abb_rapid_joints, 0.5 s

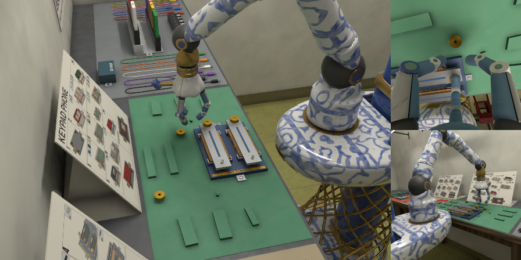R joints -12 28 -34 112 20 47 99, 462 -114 74, -2 -1 -100, -67 -74 2, 39, tips 0 -27 146, 24 13 147, -24 14 147. Torso joints 504. Base. Camera 662 822 768, -18 -77 -62, -97 23 -1
MoveAbsJ [-11.9,28.0,-33.6,112.0,19.8,46.8,99.3], vmax, fine, tool0;
g_MoveTo 38.6;
Set_thumb [0.0,-27.2,146.4];
Set_index [23.8,13.5,146.7];
Set_middle [-23.7,13.6,146.6];
Set_torso [503.6];
Set_base [0.0,0.0,0.0];

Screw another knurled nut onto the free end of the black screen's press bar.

MoveAbsJ [-2.3,32.5,-22.4,107.1,16.1,44.2,64.2], vmax, fine, tool0;
g_MoveTo 38.3;
Set_thumb [0.0,-27.0,146.1];
Set_index [23.9,13.5,146.7];
Set_middle [-23.6,13.8,146.7];
Set_base [0.0,0.1,0.0];
